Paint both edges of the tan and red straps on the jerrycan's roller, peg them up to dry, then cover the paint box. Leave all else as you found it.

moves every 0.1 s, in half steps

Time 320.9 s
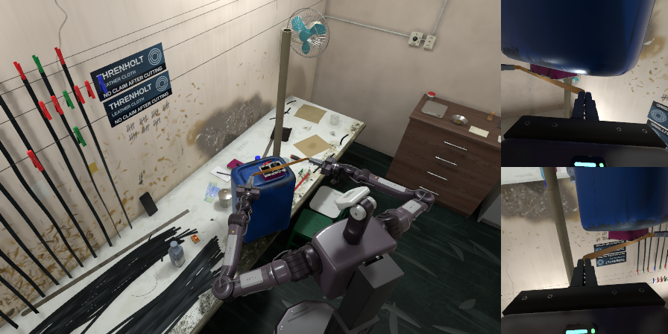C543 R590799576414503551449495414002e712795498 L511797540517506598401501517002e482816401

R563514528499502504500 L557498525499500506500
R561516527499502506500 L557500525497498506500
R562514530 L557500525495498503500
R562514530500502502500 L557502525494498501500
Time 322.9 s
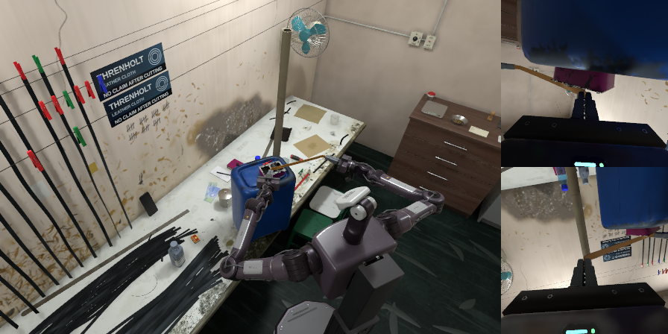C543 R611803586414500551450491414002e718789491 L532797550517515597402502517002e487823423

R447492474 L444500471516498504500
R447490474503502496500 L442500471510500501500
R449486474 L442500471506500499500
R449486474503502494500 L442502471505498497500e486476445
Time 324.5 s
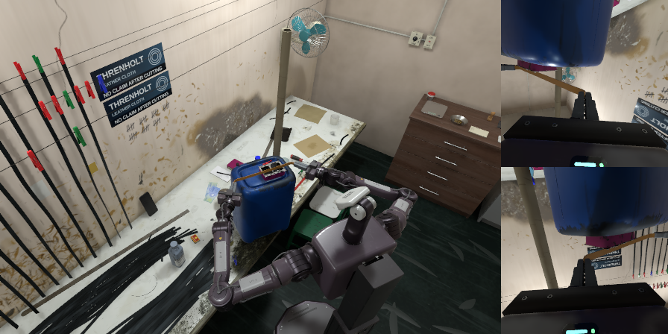C543 R565796565414505551449498414002e698804510 L486797529518504598402503518002e480800385

R495482495 L487486492
L495496495
hold
hold
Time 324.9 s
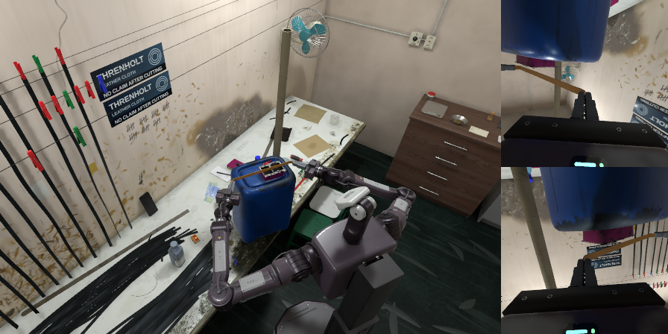C543 R564794564414505551449497414002e697804511 L485795528518504598402503518002e480798384

hold
R517500507 L512502504
R534504515500502502500 L528500512500498500500
R555506525 L547500521500498502500
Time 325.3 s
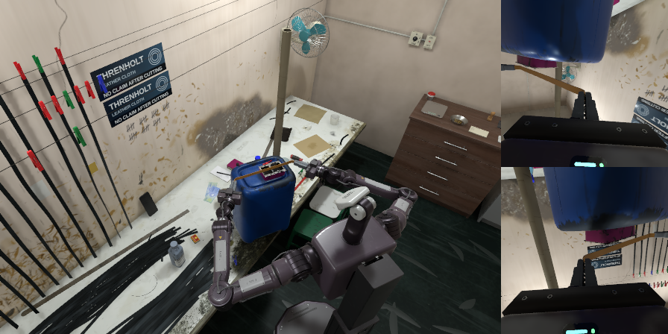C543 R567795566414505551449497414002e699803509 L488794530518504598402503518002e480801386

R568506531499502504500 L561500527499498504500
R572510531 L566500530
R574510533499502504500 L570500529498500502500
R574508533 L570500529497500504500
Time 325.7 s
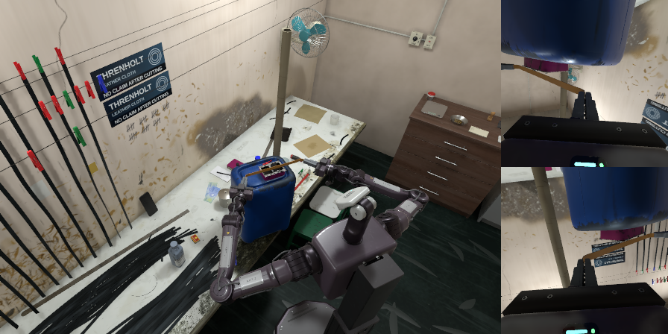C543 R582796572414503551449494414002e709798502 L503794536518506598402502517002e481810396

R574508533500502502500 L568498531497498504500
R574510533499502504500 L568498531497498504500
R572510533 L568498531
R572510533501502504500 L568500531499500504500
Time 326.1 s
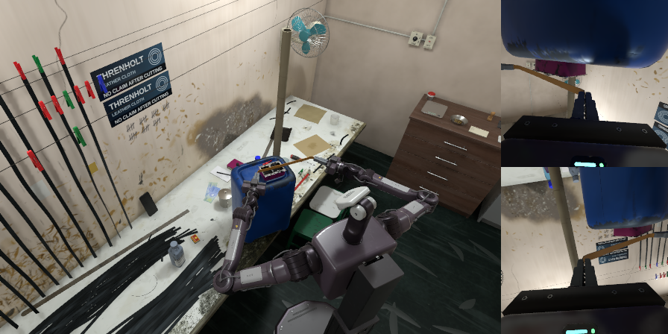C543 R597799579414502551449492414002e715793495 L518794543517509598401500517002e483818409

R570510533 L567502528e515518561
R559516527500502502500 L553508522498500502500
R546520519 L538518516496498499500
R536518516 L532518513495498495500
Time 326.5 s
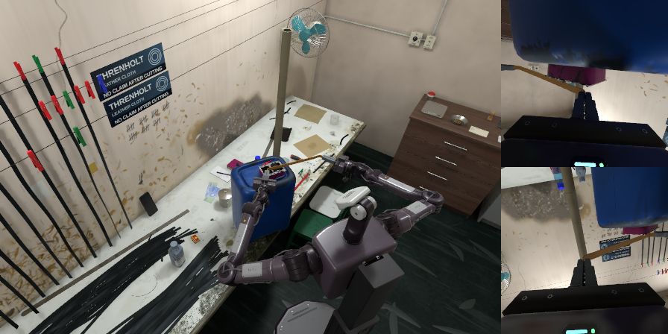C543 R609802585414500551450491414002e718789492 L530796549517512598401499517002e486821419

R534512515 L530510513491498495500
R534508515 L528506514483498491500
R534504515 L526502514479498491500
R530500515 L525502512479498491500
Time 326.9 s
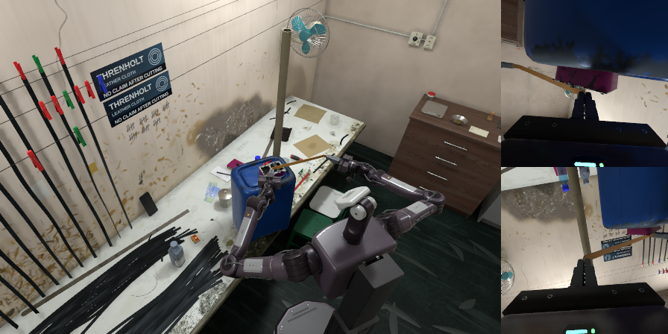C543 R615804588414500551450491414002e718788490 L536796552517521596401506516002e489821429

R530500513 L525504510481498491500
R527500510 L521504509487498494500
R523502510 L517500507
R517500507 L514502504
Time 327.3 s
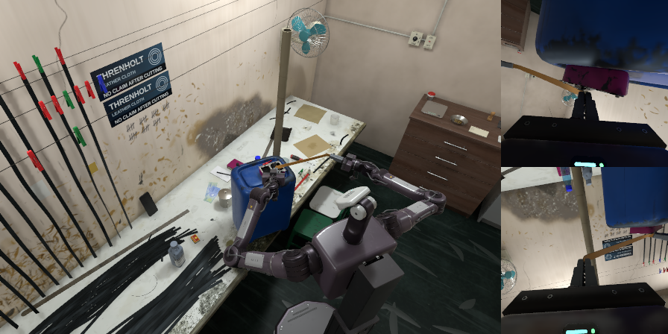C543 R620804590414500551450491414002e719787490 L541796554517529594402512514002e491819438

R513500506 L510504501
R506500503 L502504498
R498500498 L493504495
R491500495 L485504492
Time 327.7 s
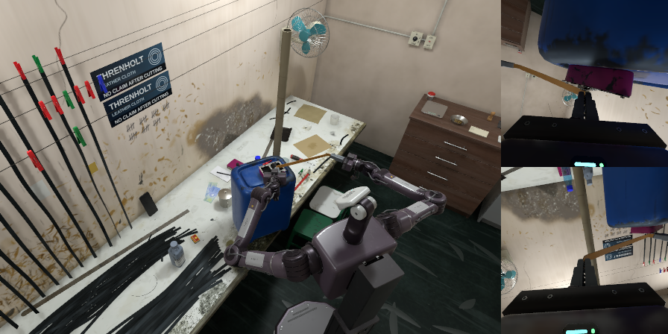C543 R621804590414500551450491414002e719787489 L542796555517529594402512514002e491819439

R485500492 L481504489502500502500
R481498491 L478504487509500505500
R479498489 L476502484517500507500
R478498487 L474502484521500509500
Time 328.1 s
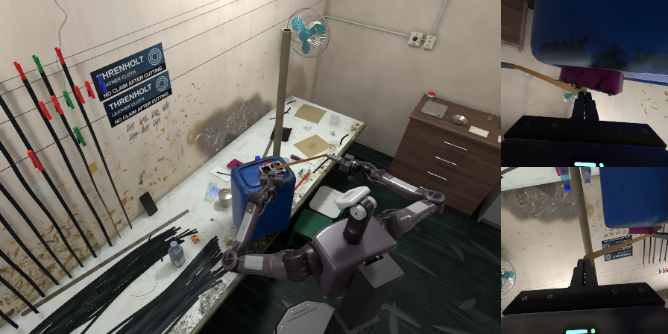C543 R616803588414500551450491414002e718788490 L537797553517524596402508516002e489821432

R476498486 L470502481521500509500
R474496488 L468500481519500509500
R474490488 L468494483515500508500
R477484488 L474486486510500503500
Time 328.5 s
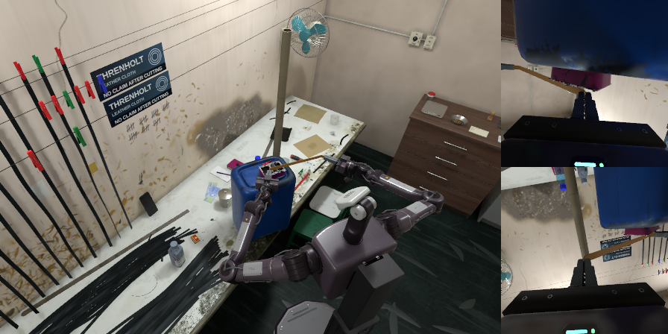C543 R610802585414500551450491414002e718789491 L531796549517512598401500517002e487823421

R485482492 L479484489
R495486495 L489488492
hold
hold
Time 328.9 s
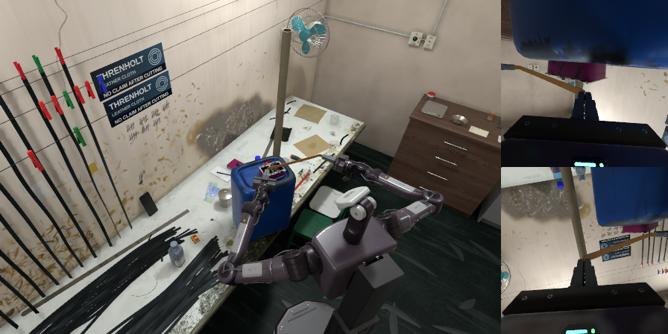C543 R608800584414500551449491414002e717789492 L529794548517511598402499517002e486821419

hold
R502460500509502493500 L496484497512500498500
R504426499518502491500 L497470495521500495500e502510484
R506442485513496494500 L503476482517504494500e499502480
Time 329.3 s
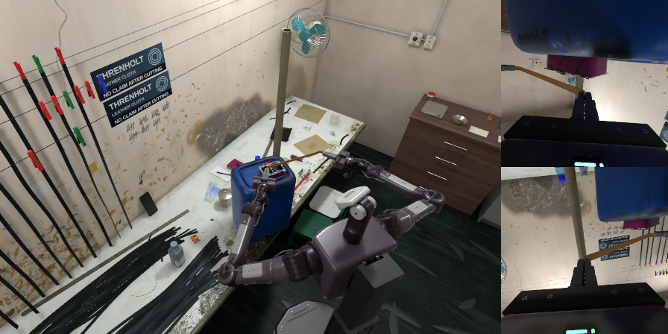C543 R608792584414500551449498414002e718788491 L529790548518503598402500518002e486822418

R509476469504488499500 L509488469507512497500
R511490453502480500500 L517492454502522500500
R514492437502474500500 L521494440502528500500
R513490425506466501500 L523492431506534501500
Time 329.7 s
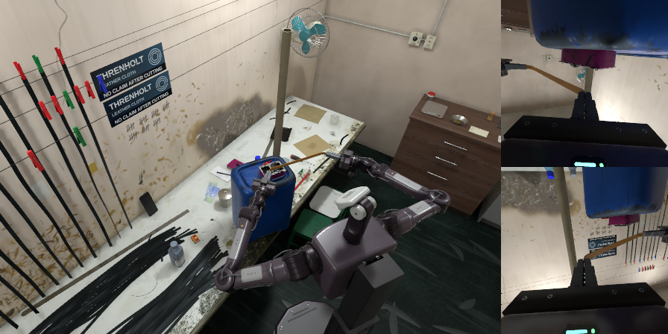C543 R610788575408500538462499408002e721782486 L531788539532501595405500532002e483818408

R514490421510462501500 L523492427510538503500
R515494427516460504500 L521494428513540508500
R514494431523460508500 L516494432518540513500
R511494439531462509500 L511494439526538516500
